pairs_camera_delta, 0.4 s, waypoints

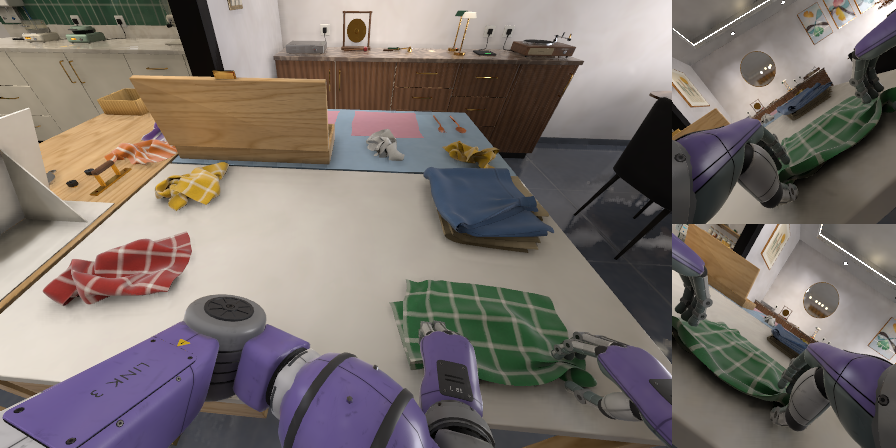R 354 223 394, -3 39 92, 1 -92 39, 27, tips 15 26 124, 21 68 125, 4 68 126, -12 69 122. L 162 213 403, 12 40 91, -19 91 -38, 29, tips 15 -25 124, 21 -69 125, 4 -69 125, -12 -69 122. Base. Head 4 42. Camera 1258, 0 -74 -67

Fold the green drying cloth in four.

R: position x=+7 y=-7 z=-28 rotation rx=-3.1 ry=-1.6 rz=-1.4 grip=+12 thumb thumb_x=+0 thumb_y=-9 thumb_z=+0 index index_x=+0 index_y=+8 index_z=+0 middle middle_x=+0 middle_y=+9 middle_z=+0 ring ring_x=+0 ring_y=+8 ring_z=+0 | L: position x=-8 y=-9 z=-27 rotation rx=-2.9 ry=+1.4 rz=+2.0 grip=+13 thumb thumb_x=+0 thumb_y=+8 thumb_z=+0 index index_x=+0 index_y=-8 index_z=+0 middle middle_x=+0 middle_y=-9 middle_z=+0 ring ring_x=+0 ring_y=-8 ring_z=+0 | base forward=+0 left=+0 turn_left=+0.0
